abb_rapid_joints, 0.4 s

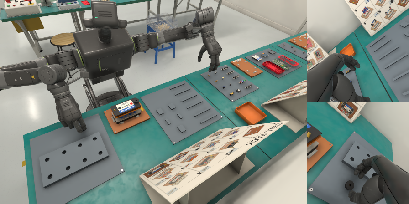R joints 145 71 -99 131 81 -81 60, 485 -262 46, 0 0 -100, 100 0 0, 38, tips 15 20 124, 24 73 125, 7 73 125, -10 40 66, -22 39 60. L joints 136 76 -74 107 89 -95 31, 504 388 147, 0 -1 -100, -100 -1 0, 74, tips 15 -2 124, 24 -91 126, 7 -91 125, -10 -40 66, -21 -39 59. Torso joints 72. Base. Camera 960 -217 639, -55 37 -75, 50 86 5
T_ROB_R: MoveAbsJ [144.9,71.1,-99.1,130.5,81.3,-81.4,60.2], vmax, fine, tool0;
T_ROB_R: g_MoveTo 37.8;
T_ROB_R: Set_thumb [15.0,20.1,124.2];
T_ROB_R: Set_index [23.6,73.3,125.2];
T_ROB_R: Set_middle [6.5,72.6,124.7];
T_ROB_R: Set_ring [-10.1,40.3,65.8];
T_ROB_R: Set_little [-21.5,38.6,59.7];
T_ROB_L: MoveAbsJ [136.5,76.4,-74.1,107.0,88.7,-95.0,30.6], vmax, fine, tool0;
T_ROB_L: g_MoveTo 73.6;
T_ROB_L: Set_thumb [14.9,-2.2,124.2];
T_ROB_L: Set_index [23.8,-90.7,125.5];
T_ROB_L: Set_middle [6.5,-90.9,125.2];
T_ROB_L: Set_ring [-9.9,-40.1,65.9];
T_ROB_L: Set_little [-21.5,-38.7,59.5];
Set_torso [72.1];
Set_base [0.0,0.0,0.0];

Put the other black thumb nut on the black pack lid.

T_ROB_R: MoveAbsJ [142.5,71.9,-100.2,132.0,78.2,-79.6,61.3], vmax, fine, tool0;
T_ROB_R: g_MoveTo 37.9;
T_ROB_R: Set_thumb [15.2,19.9,124.2];
T_ROB_R: Set_index [23.6,73.9,125.1];
T_ROB_R: Set_middle [6.5,72.7,124.7];
T_ROB_R: Set_ring [-10.1,40.4,65.9];
T_ROB_R: Set_little [-21.3,38.6,59.7];
T_ROB_L: g_MoveTo 73.5;
T_ROB_L: Set_thumb [14.9,-2.3,124.2];
T_ROB_L: Set_index [23.8,-90.9,125.5];
T_ROB_L: Set_middle [6.4,-90.4,125.2];
T_ROB_L: Set_little [-21.2,-38.6,59.5];
Set_base [0.1,-0.1,0.0];
